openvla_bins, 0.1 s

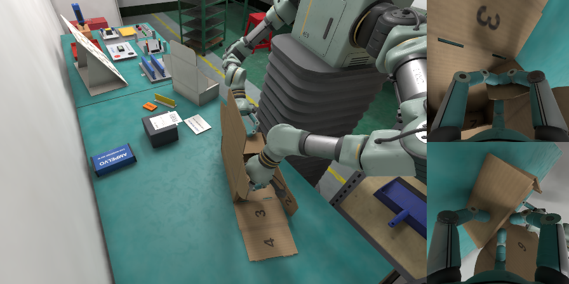R 111 -14 820, 10 99 -8, 14 -9 -99, 36, tips 0 -23 132, 19 20 133, -19 19 133. L 102 156 711, -34 68 65, -43 51 -75, 1, tips 0 7 130, 4 -3 130, -12 -4 133. Base. Camera 655, 3 -69 -72

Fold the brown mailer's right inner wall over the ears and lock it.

128 129 127 140 127 129 79 128 127 128 128 128 128 127 128 127 128 128 128 128 128 128 2 128 128 128 128 128 128 128 128 128 128 128 128
